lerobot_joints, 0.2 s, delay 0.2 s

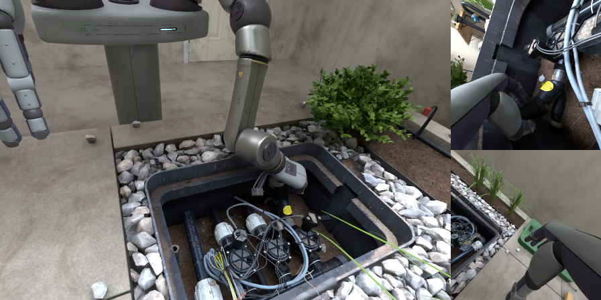R joints 6 35 101 107 -13 -124, 557 -240 817, 0 0 -100, 100 0 0, 106, tips 16 -12 136, 28 115 137, 6 116 138, -18 116 134. L joints 4 104 56 -88 63 115, 562 274 432, -37 27 -89, -60 -80 0, 36, tips 13 -25 136, 25 -78 138, 5 -78 139, -14 -74 134. Camera 875 -184 967, -63 45 -63, 50 86 11
{"right_j1.pos": 5.6, "right_j2.pos": 34.8, "right_j3.pos": 101.5, "right_j4.pos": 107.0, "right_j5.pos": -12.9, "right_j6.pos": -124.3, "right_grip.pos": 100, "right_thumb_x.pos": 16.4, "right_thumb_y.pos": -12.1, "right_thumb_z.pos": 135.7, "right_index_x.pos": 28.4, "right_index_y.pos": 114.7, "right_index_z.pos": 137.3, "right_middle_x.pos": 5.5, "right_middle_y.pos": 115.7, "right_middle_z.pos": 137.9, "right_ring_x.pos": -17.6, "right_ring_y.pos": 115.8, "right_ring_z.pos": 133.9, "left_j1.pos": 4.1, "left_j2.pos": 103.8, "left_j3.pos": 56.2, "left_j4.pos": -88.4, "left_j5.pos": 63.4, "left_j6.pos": 115.2, "left_grip.pos": 35, "left_thumb_x.pos": 13.4, "left_thumb_y.pos": -25.1, "left_thumb_z.pos": 136.1, "left_index_x.pos": 24.9, "left_index_y.pos": -78.2, "left_index_z.pos": 137.6, "left_middle_x.pos": 5.5, "left_middle_y.pos": -77.9, "left_middle_z.pos": 138.9, "left_ring_x.pos": -13.8, "left_ring_y.pos": -73.8, "left_ring_z.pos": 134.1}

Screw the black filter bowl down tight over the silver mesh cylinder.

{"right_j1.pos": 5.6, "right_j2.pos": 34.9, "right_j3.pos": 101.4, "right_j4.pos": 107.2, "right_j5.pos": -12.9, "right_j6.pos": -124.5, "right_grip.pos": 100, "right_thumb_x.pos": 16.4, "right_thumb_y.pos": -12.1, "right_thumb_z.pos": 135.7, "right_index_x.pos": 28.4, "right_index_y.pos": 114.7, "right_index_z.pos": 137.3, "right_middle_x.pos": 5.5, "right_middle_y.pos": 115.7, "right_middle_z.pos": 137.9, "right_ring_x.pos": -17.6, "right_ring_y.pos": 115.8, "right_ring_z.pos": 133.9, "left_j1.pos": 4.4, "left_j2.pos": 103.0, "left_j3.pos": 55.4, "left_j4.pos": -84.9, "left_j5.pos": 61.7, "left_j6.pos": 112.0, "left_grip.pos": 20, "left_thumb_x.pos": 20.2, "left_thumb_y.pos": -65.0, "left_thumb_z.pos": 121.0, "left_index_x.pos": 22.9, "left_index_y.pos": -54.3, "left_index_z.pos": 130.3, "left_middle_x.pos": 5.5, "left_middle_y.pos": -63.7, "left_middle_z.pos": 132.4, "left_ring_x.pos": -13.7, "left_ring_y.pos": -66.6, "left_ring_z.pos": 131.8}
